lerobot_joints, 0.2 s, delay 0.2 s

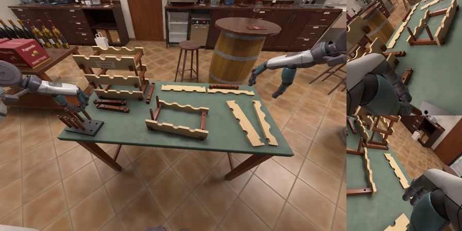R joints 119 77 -86 112 96 -58 -5, 668 -356 275, 0 0 -100, 77 64 0, 84, tips 21 5 153, 30 110 155, 6 110 154. L joints 24 66 16 108 91 -78 -36, 582 512 159, 1 1 -100, -68 74 0, 1, tips 22 -45 153, 30 -62 153, 6 -71 155. Torso joints 441. Base. Head 5 50. Camera 211 7 592, 64 5 -77, 8 -100 0
{"right_j1.pos": 119.2, "right_j2.pos": 77.2, "right_j3.pos": -86.0, "right_j4.pos": 112.1, "right_j5.pos": 96.1, "right_j6.pos": -58.5, "right_j7.pos": -5.2, "right_grip.pos": 71, "right_thumb_x.pos": 21.0, "right_thumb_y.pos": 5.4, "right_thumb_z.pos": 153.1, "right_index_x.pos": 30.3, "right_index_y.pos": 110.3, "right_index_z.pos": 154.8, "right_middle_x.pos": 5.8, "right_middle_y.pos": 110.3, "right_middle_z.pos": 154.3, "left_j1.pos": 23.8, "left_j2.pos": 65.6, "left_j3.pos": 16.2, "left_j4.pos": 107.6, "left_j5.pos": 91.1, "left_j6.pos": -78.1, "left_j7.pos": -36.2, "left_grip.pos": 1, "left_thumb_x.pos": 22.2, "left_thumb_y.pos": -44.6, "left_thumb_z.pos": 152.6, "left_index_x.pos": 30.0, "left_index_y.pos": -62.3, "left_index_z.pos": 153.4, "left_middle_x.pos": 5.6, "left_middle_y.pos": -70.7, "left_middle_z.pos": 154.9, "t1.pos": 441.5, "forward.pos": 0.0, "left.pos": 0.0, "turn_left.pos": 0.0, "pan.pos": 4.8, "tilt.pos": 50.1}

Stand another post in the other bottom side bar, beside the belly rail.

{"right_j1.pos": 119.2, "right_j2.pos": 77.2, "right_j3.pos": -86.0, "right_j4.pos": 112.1, "right_j5.pos": 96.1, "right_j6.pos": -58.4, "right_j7.pos": -5.2, "right_grip.pos": 71, "right_thumb_x.pos": 21.1, "right_thumb_y.pos": 5.4, "right_thumb_z.pos": 153.0, "right_index_x.pos": 30.2, "right_index_y.pos": 110.5, "right_index_z.pos": 154.8, "right_middle_x.pos": 5.8, "right_middle_y.pos": 110.5, "right_middle_z.pos": 154.3, "left_j1.pos": 30.4, "left_j2.pos": 66.0, "left_j3.pos": 8.7, "left_j4.pos": 117.4, "left_j5.pos": 89.5, "left_j6.pos": -77.5, "left_j7.pos": -26.1, "left_grip.pos": 0, "left_thumb_x.pos": 22.2, "left_thumb_y.pos": -56.1, "left_thumb_z.pos": 149.0, "left_index_x.pos": 29.5, "left_index_y.pos": -58.0, "left_index_z.pos": 151.7, "left_middle_x.pos": 6.4, "left_middle_y.pos": -62.3, "left_middle_z.pos": 151.3, "t1.pos": 441.4, "forward.pos": -0.1, "left.pos": -0.1, "turn_left.pos": 0.0, "pan.pos": 4.7, "tilt.pos": 50.0}
